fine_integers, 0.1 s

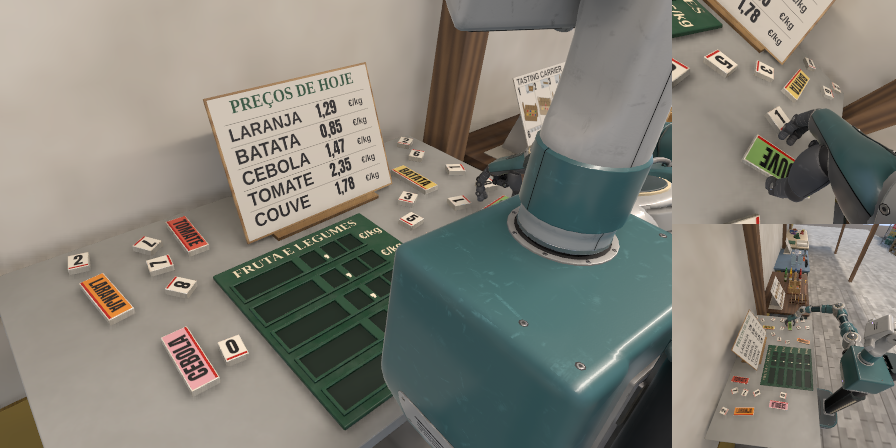R 480 -561 926, 1 0 -100, 98 17 1, 54, tips 15 12 124, 24 82 125, 6 81 125, -10 40 66, -22 39 60. Base. Camera -98 316 1536, 66 -48 -58, -57 -82 3
48025,-56115,92609,20182,24039,105,5429,1489,1217,12429,2356,8160,12541,589,8131,12542,-1016,3974,6575,-2160,3889,5955,0,0,0

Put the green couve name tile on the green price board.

48638,-58227,92331,20422,23853,108,5440,1522,1156,12429,2354,8141,12461,591,8140,12540,-1019,3981,6552,-2117,3893,5981,1,-1,0
